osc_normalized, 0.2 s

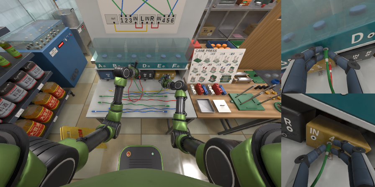R 723 -211 878, 93 5 -35, 20 -90 39, 13, tips 0 -14 146, 12 21 146, -12 12 145. L 725 50 990, 91 1 -42, -17 -91 -39, 11, tips 0 8 144, 12 -21 147, -12 -18 146. Base. Head 0 55. Camera 107 -1 1503, 57 0 -82, 0 -100 0

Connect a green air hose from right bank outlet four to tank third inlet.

[-0.034, -0.003, -0.008, 0.002, -0.136, -0.039, 0.84, 0.000, 0.000, 0.000, 0.000, -0.014, 0.000, 0.000, 0.000, 0.000, -0.031, 0.008, -0.011, -0.001, -0.177, -0.014, 0.87, 0.000, 0.000, 0.000, 0.000, 0.013, 0.000, 0.000, 0.009, 0.000, 0.000, 0.000, 0.000, 0.000, 0.000]
